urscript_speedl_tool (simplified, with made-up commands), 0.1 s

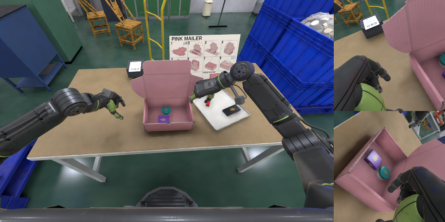R 154 464 420, -2 97 25, -100 -1 -3, 36, tips 15 12 124, 15 81 125, 6 44 74, -10 40 66, -21 39 60. L -200 457 359, 35 94 2, 6 0 -100, 37, tips 15 -11 124, 15 -83 125, 6 -44 75, -10 -40 66, -22 -39 59. Base. Head 0 52. Camera 1394, 0 79 61, 100 0 0

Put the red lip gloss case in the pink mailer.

right: speedl(in_tool([-0.066, -0.206, 0.018, 0.10, -0.01, 0.43]), a=5)
right: rq_move(189)
right: set_thumb([0.000, 0.000, 0.000])
right: set_index([0.000, 0.000, 0.000])
right: set_middle([0.000, 0.000, 0.000])
right: set_ring([0.000, 0.000, 0.000])
right: set_little([0.000, 0.000, 0.000])
left: speedl(in_tool([0.004, 0.001, 0.000, 0.00, 0.00, 0.00]), a=5)
left: rq_move(156)
left: set_thumb([0.000, 0.000, 0.000])
left: set_index([0.000, 0.000, 0.000])
left: set_middle([0.000, 0.000, 0.000])
left: set_ring([0.000, 0.000, 0.000])
left: set_little([0.000, 0.000, 0.000])
set_base([0.000, 0.000, 0.00])
set_head([0.00, 0.00])
